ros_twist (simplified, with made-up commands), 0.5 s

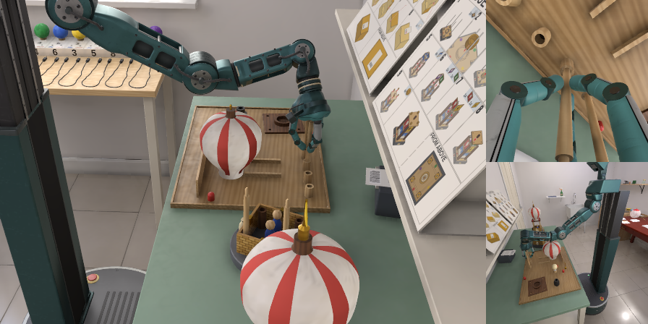R 650 19 89, 1 0 -100, -38 93 -1, 11, tips 0 -14 152, 11 6 153, -13 8 152. Base. Camera 504 -1227 838, -2 84 -54, 100 3 1

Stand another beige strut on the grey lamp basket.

twist: {linear: {x: 0.000, y: 0.000, z: 0.000}, angular: {x: 0.00, y: 0.00, z: 0.00}}
gripper: {position: 0.000}
thumb: {thumb_x: 0.000, thumb_y: 0.037, thumb_z: -0.021}
index: {index_x: -0.046, index_y: -0.026, index_z: -0.033}
middle: {middle_x: 0.045, middle_y: -0.027, middle_z: -0.030}
cmd_vel: {linear: {x: 0.000, y: 0.000}, angular: {z: 0.000}}
